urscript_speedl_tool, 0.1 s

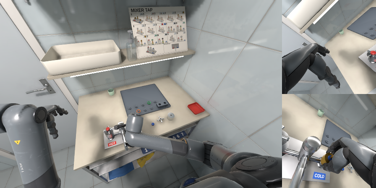R -50 599 353, 0 100 0, -5 0 100, 35, tips 17 20 123, 26 71 124, 6 72 124, -13 40 63. L -368 409 249, 0 100 0, 26 0 -96, 96, tips 17 13 122, 29 -106 123, 6 -107 125, -18 -107 121. Base. Camera 682, 0 68 73, 100 0 0

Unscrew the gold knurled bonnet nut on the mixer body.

speedl(in_tool([0.001, -0.006, -0.001, 0.01, -0.03, -2.06]), a=5) # right
rq_move(203) # right
set_thumb([0.001, 0.021, -0.010]) # right
set_index([0.000, -0.011, -0.001]) # right
set_middle([0.000, -0.011, 0.000]) # right
set_ring([0.000, 0.000, -0.016]) # right
speedl(in_tool([0.000, 0.000, 0.000, 0.00, 0.00, 0.00]), a=5) # left
rq_move(0) # left
set_thumb([0.000, 0.000, 0.000]) # left
set_index([0.000, 0.000, 0.000]) # left
set_middle([0.000, 0.000, 0.000]) # left
set_ring([0.000, 0.000, 0.000]) # left
set_base([0.000, 0.000, 0.00])
